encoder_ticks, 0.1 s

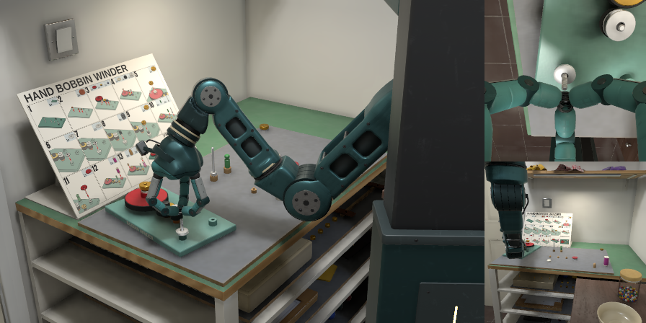R joints -81 32 110 24 -107 157, 106 458 82, 0 0 -100, 48 -88 0, 9, tips 0 -13 136, 11 6 136, -11 6 136. Torso joints 613. Base. Camera -954 266 664, 91 6 -40, 6 -100 -2
1122,2416,3297,2320,831,3837,9,0,-13,136,11,6,136,-11,6,136,613,0,0,2048

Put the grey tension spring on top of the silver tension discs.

1123,2410,3300,2320,839,3834,0,0,-10,134,6,2,133,-6,3,133,613,0,0,2048
